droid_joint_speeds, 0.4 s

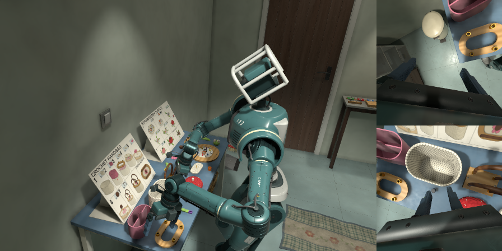R joints 55 9 -77 103 -143 95 67, 415 54 131, 34 9 -93, 27 -96 0, 38. L joints 31 79 -37 115 -116 80 -15, 426 417 189, 28 13 -95, -70 -65 -30, 110. Torso joints 421. Base. Camera 256 1146 1003, 8 -89 -45, -100 -10 2

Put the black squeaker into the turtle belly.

[-0.07, -0.16, -0.22, -0.36, -0.08, -0.25, 0.04, 0.66, 0.00, 0.00, 0.00, 0.00, 0.00, 0.00, 0.00, 0.00, -0.001, 0.000, 0.000, 0.000]
